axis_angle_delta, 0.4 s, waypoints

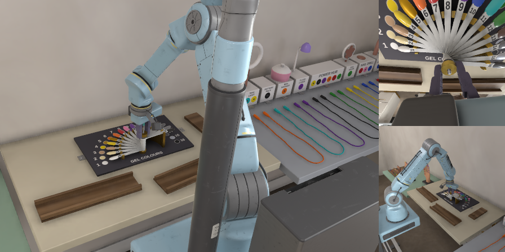R 545 3 889, 1 0 -100, 29 -96 0, 25. Base. Camera -444 513 1679, 68 -48 -56, -53 -84 8

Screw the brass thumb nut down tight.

position: 1.1 -0.1 0.0; rotation: 0.01 0.00 -1.00 51.9; gripper: 0.0
base: 0.0 0.0 0.0
